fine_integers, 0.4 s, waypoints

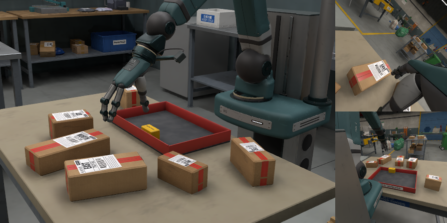R 569 13 1019, 2 -3 -100, 100 4 2, 96, tips 15 -12 123, 21 106 124, 4 106 125. Base. Camera 1139 833 1358, -62 -72 -32, -76 65 1
56877,1294,101920,21473,22416,-154,9600,1501,-1201,12308,2122,10562,12426,403,10631,12533,0,0,0

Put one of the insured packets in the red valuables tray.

60073,2866,99933,16075,23405,-1191,9600,1500,-1198,12309,2123,10560,12426,403,10630,12534,0,0,0
